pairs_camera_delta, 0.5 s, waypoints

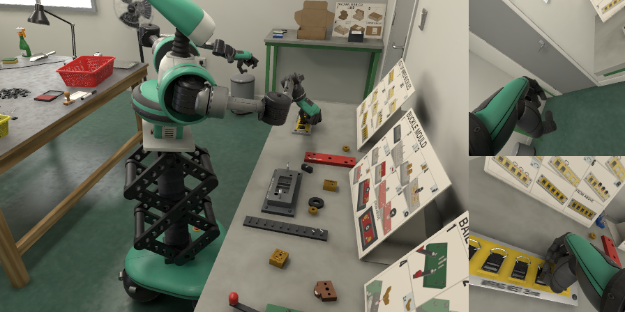R 331 -139 1637, -1 78 63, 90 28 -33, 0, tips 17 35 106, 19 56 108, 7 44 68, -10 41 60, -22 40 54. L 81 -444 1922, 31 61 73, -88 47 -1, 14, tips 17 -27 106, 17 -67 108, 6 -44 74, -10 -40 66, -21 -39 60. Base. Camera 731, -1 -86 -51

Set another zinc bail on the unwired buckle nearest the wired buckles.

R: position x=-2 y=-9 z=-5 rotation rx=-0.5 ry=-3.1 rz=-2.6 grip=+4 thumb thumb_x=+0 thumb_y=-5 thumb_z=+2 index index_x=+0 index_y=+0 index_z=+0 middle middle_x=+0 middle_y=+0 middle_z=+0 ring ring_x=+0 ring_y=+0 ring_z=-1 little little_x=+0 little_y=+0 little_z=+0 | L: position x=+0 y=+0 z=+0 grip=+1 thumb thumb_x=+0 thumb_y=+0 thumb_z=+0 index index_x=+0 index_y=-1 index_z=+0 middle middle_x=+0 middle_y=+0 middle_z=-1 ring ring_x=+0 ring_y=+0 ring_z=+0 little little_x=+0 little_y=+0 little_z=+0 | base forward=+0 left=+0 turn_left=+0.0
